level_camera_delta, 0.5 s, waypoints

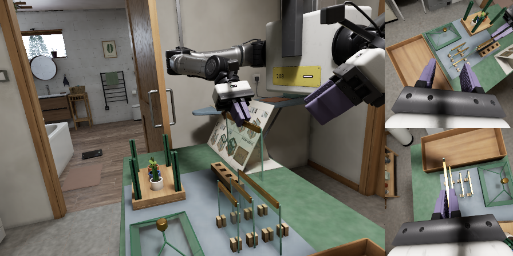R 116 150 595, 20 71 -68, -96 2 -27, 5. L 198 88 383, -71 64 29, 38 1 92, 53. Camera 450, -2 26 96, 100 9 0

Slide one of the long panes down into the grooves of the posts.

R357474637499502501495 L500500500500500500500
